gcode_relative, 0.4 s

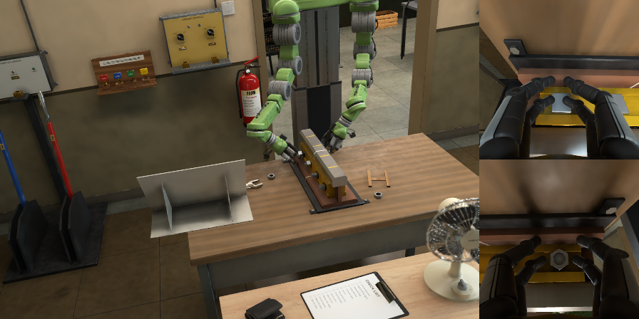R 433 -279 59, -1 71 -70, -100 -1 0, 54, tips 18 -35 147, 18 35 146, -18 30 147, -18 -30 147. L 428 -130 61, 0 -59 -81, 100 0 0, 11, tips 18 14 147, 18 -14 147, -18 -15 147, -18 14 146. Base. Camera 2236 -733 1099, -87 9 -48, 17 98 -12

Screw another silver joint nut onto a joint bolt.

T1 G91 G1 X0.2 Y2.0 Z13.7 A-11.3 B-0.1 C0.0 S47.0
T1 M100 (thumb) 0.0 1.4 0.0
T1 M100 (index) 0.0 -4.4 0.0
T1 M100 (middle) 0.0 -1.3 -0.5
T1 M100 (ring) 0.0 1.1 -0.4
T2 G91 G1 X0.1 Y-0.3 Z-0.1 A0.0 B0.0 C0.0 S11.2
